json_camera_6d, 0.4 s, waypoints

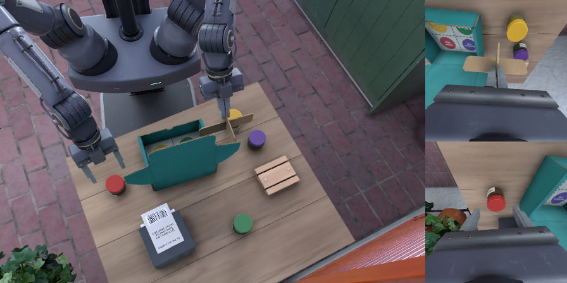R -291 82 1010, 17 69 71, 86 -45 23, 75. L 34 -80 1029, 12 77 63, 95 -28 16, 2. Base. Camera 1073, 4 -40 -92
{"right": {"position": [-0.291, 0.082, 1.010], "rotation": [-0.482, -0.569, 0.666, 0.860, -0.454, 0.234], "gripper": 0.075}, "left": {"position": [0.034, -0.080, 1.029], "rotation": [-0.299, -0.579, 0.758, 0.947, -0.280, 0.159], "gripper": 0.002}, "base": [0.000, 0.000, 0.000]}

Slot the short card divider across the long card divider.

{"right": {"position": [-0.292, 0.082, 1.010], "rotation": [-0.482, -0.569, 0.666, 0.860, -0.454, 0.235], "gripper": 0.075}, "left": {"position": [-0.105, -0.025, 1.014], "rotation": [-0.296, -0.551, 0.780, 0.947, -0.279, 0.162], "gripper": 0.000}, "base": [0.000, 0.000, 0.000]}
